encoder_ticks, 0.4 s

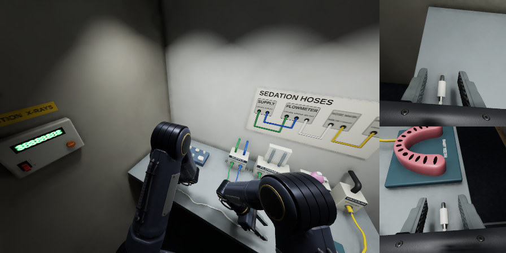R joints -46 59 -14 100 138 -78 155, 391 -121 73, -1 -79 -61, -100 1 0, 45. L joints -18 41 -28 118 102 -56 152, 395 400 72, 0 79 -61, 100 0 0, 45. Torso joints 539. Base. Camera 52 45 718, 74 41 -53, 48 -88 0
1524,2719,1886,3187,3614,1155,3816,45,1840,2515,1724,3395,3210,1411,3778,45,539,0,0,2048

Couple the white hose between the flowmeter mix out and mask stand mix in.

1532,2746,1886,3179,3611,1172,3826,23,1851,2547,1727,3387,3202,1425,3802,23,539,0,0,2048
